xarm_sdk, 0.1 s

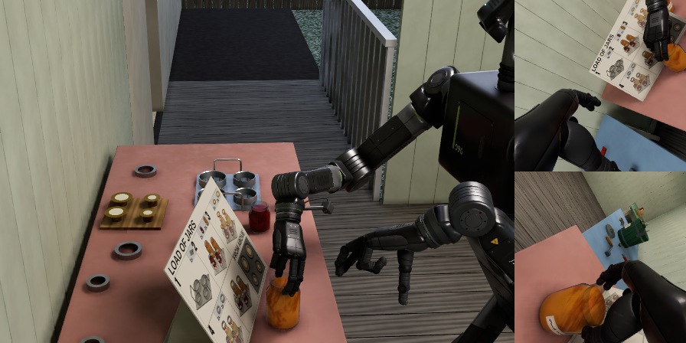R 515 29 113, 31 10 -95, 0 99 11, 66, tips 15 7 124, 23 88 126, 6 88 125, -10 40 66, -21 39 60. L 453 359 330, 33 9 -94, -70 69 -18, 96, tips 15 12 123, 23 -106 124, 6 -106 125, -10 -40 66, -21 -39 60. Base. Camera 887 1254 1026, -22 -87 -44, -97 24 1
right.set_servo_cartesian([514.7, 29.0, 113.2, 173.7, 18.0, 178.2])
right.set_gripper_position(583)
right.move_thumb(15.2, 7.0, 124.2)
right.move_index(23.4, 87.7, 125.6)
right.move_middle(6.0, 88.0, 125.3)
right.move_ring(-9.6, 40.4, 66.2)
right.move_little(-21.4, 39.2, 59.7)
left.set_servo_cartesian([453.2, 359.4, 330.0, -169.2, 16.7, -131.3])
left.set_gripper_position(850)
left.move_thumb(15.1, 12.2, 123.0)
left.move_index(23.3, -105.6, 124.3)
left.move_middle(5.9, -106.1, 125.3)
left.move_ring(-10.1, -40.2, 66.4)
left.move_little(-21.3, -39.1, 60.0)
base.move(0.0, 0.0, 0.0)

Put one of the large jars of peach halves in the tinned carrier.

right.set_servo_cartesian([514.7, 29.1, 113.3, 173.7, 18.0, 178.2])
right.set_gripper_position(406)
right.move_thumb(15.2, 8.0, 124.2)
right.move_index(23.4, 76.7, 125.6)
right.move_middle(6.0, 76.0, 125.3)
right.move_ring(-9.7, 40.6, 65.5)
right.move_little(-21.0, 39.2, 59.1)
left.move_thumb(15.0, 11.9, 123.1)
left.move_index(22.6, -105.6, 124.3)
left.move_middle(5.5, -106.2, 125.3)
left.move_ring(-10.2, -40.2, 66.7)
left.move_little(-21.1, -39.1, 60.0)
